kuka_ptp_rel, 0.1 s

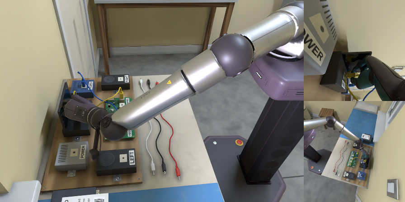R joints -39 89 -35 46 -55 51 73, 761 103 78, 16 -80 -57, 94 -4 33, 1, tips 11 36 124, 18 57 126, 6 45 62, -10 43 56, -22 42 51. Torso joints 711. Base. Camera 545 690 656, -5 -74 -68, -100 4 3

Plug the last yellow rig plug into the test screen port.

PTP_REL {A1 0.16, A2 0.38, A3 0.03, A4 -0.46, A5 0.05, A6 0.10, A7 -0.01}
GRIP(0.0)
